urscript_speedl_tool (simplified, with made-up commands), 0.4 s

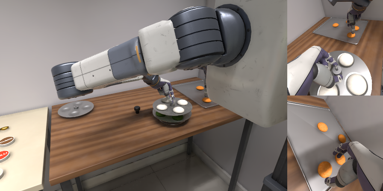R 366 415 935, 1 100 0, 57 -1 82, 66, tips 15 6 125, 24 87 125, 6 87 125, -10 40 66, -21 39 59. L 129 379 774, 43 89 -15, -34 1 -94, 14, tips 16 -26 125, 16 -65 126, 7 -45 63, -10 -43 56, -22 -42 50. Base. Camera 484, -1 42 91, 100 3 0

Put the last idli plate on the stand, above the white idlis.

right: speedl(in_tool([0.000, 0.000, 0.000, 0.00, 0.00, 0.00]), a=5)
right: rq_move(79)
right: set_thumb([0.000, 0.000, 0.000])
right: set_index([0.000, 0.000, 0.000])
right: set_middle([0.000, 0.000, 0.000])
right: set_ring([0.000, 0.000, 0.000])
right: set_little([0.000, 0.000, 0.000])
left: speedl(in_tool([-0.004, 0.000, -0.005, 0.00, 0.00, 0.00]), a=5)
left: rq_move(193)
left: set_thumb([-0.003, 0.010, 0.000])
left: set_index([-0.003, -0.015, -0.001])
left: set_middle([0.000, 0.005, 0.024])
left: set_ring([0.001, 0.006, 0.012])
left: set_little([0.002, 0.008, 0.014])
set_base([0.000, 0.000, 0.000])
